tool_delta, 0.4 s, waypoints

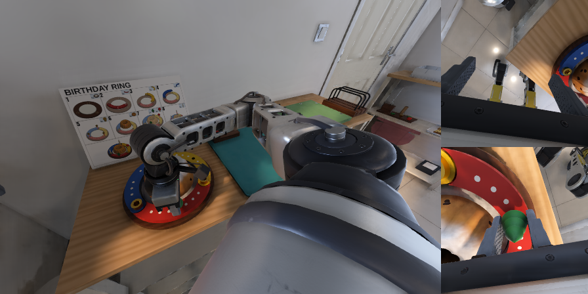R -121 376 207, 0 100 0, 23 0 -97, 35. L -399 203 88, 0 100 0, 58 0 81, 110. Base. Head -54 40. Camera 437, 0 64 77, 100 0 0

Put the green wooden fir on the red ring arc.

R500500509500500500495 L500500500 B500500500
